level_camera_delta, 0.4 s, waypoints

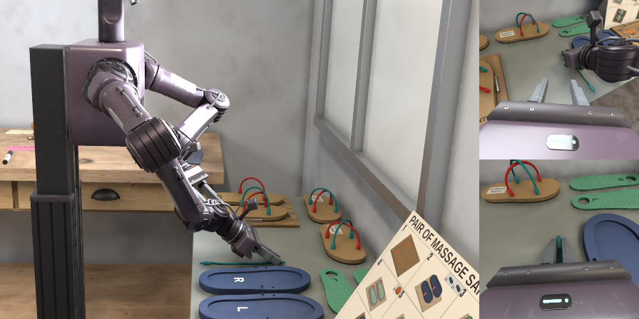R 118 641 1379, 81 58 8, 10 -1 -99, 11. L -52 538 1490, 73 59 -35, -43 0 -90, 44. Base. Camera 657, 1 26 96, 100 -4 0

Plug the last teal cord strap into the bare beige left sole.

R503458499499502518490 L502505491 B500500500
